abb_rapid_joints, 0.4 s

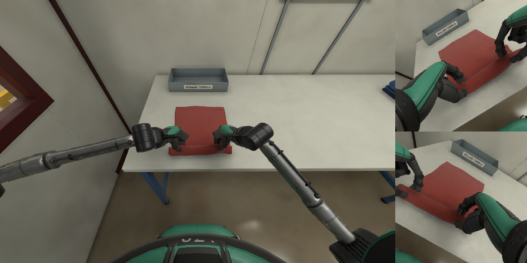R joints 11 29 -27 121 20 -72 39, 440 -87 860, -2 25 -97, 100 9 0, 18, tips 15 31 124, 23 63 125, 6 63 125, -10 40 66, -21 39 60. L joints 55 52 -78 121 29 -58 76, 435 68 859, -3 -25 -97, -99 11 0, 18, tips 15 -30 124, 23 -63 125, 6 -64 125, -10 -40 66, -21 -39 59. Torso joints 290. Base. Head 0 46. Camera 114 0 1340, 64 0 -77, 0 -100 0
T_ROB_R: MoveAbsJ [11.0,28.7,-27.3,121.4,20.3,-72.4,38.7], vmax, fine, tool0;
T_ROB_R: g_MoveTo 17.7;
T_ROB_R: Set_thumb [14.9,30.6,124.5];
T_ROB_R: Set_index [23.5,63.3,125.1];
T_ROB_R: Set_middle [6.3,63.4,125.2];
T_ROB_R: Set_ring [-9.9,40.1,66.0];
T_ROB_R: Set_little [-21.2,39.3,59.7];
T_ROB_L: MoveAbsJ [54.7,52.3,-77.9,121.5,28.5,-58.3,76.4], vmax, fine, tool0;
T_ROB_L: g_MoveTo 18.1;
T_ROB_L: Set_thumb [14.8,-30.1,123.9];
T_ROB_L: Set_index [23.3,-63.1,125.2];
T_ROB_L: Set_middle [5.9,-63.5,125.5];
T_ROB_L: Set_ring [-9.9,-40.3,65.8];
T_ROB_L: Set_little [-21.2,-38.9,59.4];
Set_torso [289.6];
Set_base [0.0,0.0,0.0];
Set_head [-0.1,45.8];

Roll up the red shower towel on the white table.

T_ROB_R: MoveAbsJ [9.4,29.1,-27.7,122.6,18.3,-70.1,38.9], vmax, fine, tool0;
T_ROB_R: g_MoveTo 18.0;
T_ROB_R: Set_thumb [15.3,29.9,124.7];
T_ROB_R: Set_index [23.5,63.5,125.2];
T_ROB_R: Set_middle [6.2,62.8,125.3];
T_ROB_R: Set_ring [-10.0,40.2,66.4];
T_ROB_R: Set_little [-20.9,39.3,59.6];
T_ROB_L: MoveAbsJ [53.2,53.3,-77.9,122.8,24.6,-57.0,78.2], vmax, fine, tool0;
T_ROB_L: g_MoveTo 18.3;
T_ROB_L: Set_thumb [14.9,-30.2,123.9];
T_ROB_L: Set_ring [-9.9,-40.4,66.0];
T_ROB_L: Set_little [-20.9,-38.9,59.4];
